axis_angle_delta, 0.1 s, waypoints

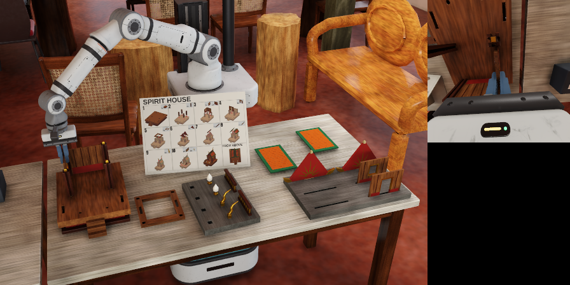R 375 -599 172, 0 0 -100, 0 -100 0, 5. Base. Camera 1901 -465 1105, -82 22 -52, 27 96 -2

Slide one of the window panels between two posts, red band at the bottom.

position: 0.0 0.0 -1.4; rotation: -0.62 -0.18 -0.76 0.8; gripper: 0.0
